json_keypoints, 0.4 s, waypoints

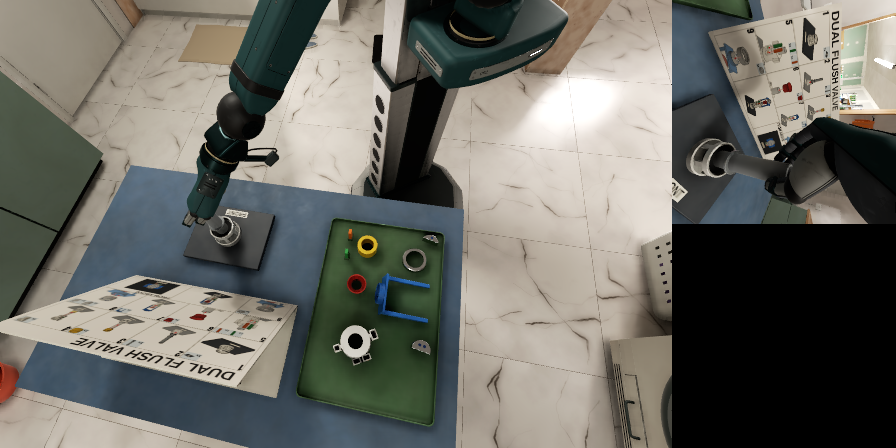R 168 -701 1028, -41 -47 -78, 78 -63 -3, 21, tips 16 27 124, 21 63 125, 4 63 125. Base. Camera 562 -524 1582, -39 10 -91, 41 91 -7
{"arm": {"points": [217.8, -645.3, 1121.4, 152.3, -688.4, 1028.3, 184.0, -714.2, 1026.9], "thumb": [16.1, 26.8, 124.4], "index": [20.9, 62.7, 125.5], "middle": [3.9, 62.7, 124.7]}, "base": [0.0, 0.0, 0.000]}

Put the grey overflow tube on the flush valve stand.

{"arm": {"points": [217.8, -644.7, 1116.0, 157.8, -692.4, 1022.7, 178.0, -708.8, 1021.8], "thumb": [17.8, 46.3, 119.0], "index": [20.4, 49.3, 121.2], "middle": [4.7, 56.3, 121.4]}}
